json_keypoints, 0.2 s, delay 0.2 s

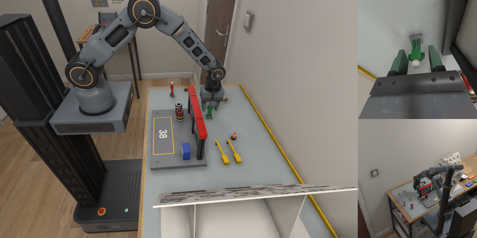R 559 17 67, 0 1 -100, -100 -3 0, 48. Base. Camera 375 -661 609, 4 74 -67, 100 -5 1
{"arm": {"points": [559.1, 15.9, 186.7, 592.8, 17.8, 66.6, 524.7, 15.4, 66.8]}, "base": [0.0, 0.0, 0.000]}

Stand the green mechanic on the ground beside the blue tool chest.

{"arm": {"points": [558.9, 15.9, 183.0, 592.8, 17.7, 62.9, 524.6, 15.6, 63.0]}, "base": [0.1, 0.0, 0.000]}
